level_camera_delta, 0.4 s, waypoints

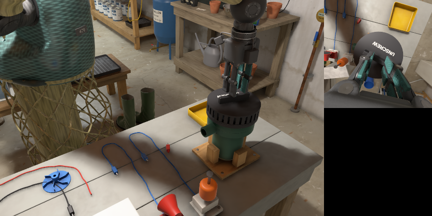R 209 402 679, 0 100 0, 88 0 48, 32. Camera 688, -1 57 82, 100 3 0

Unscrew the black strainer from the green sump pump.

R500500500500598500500
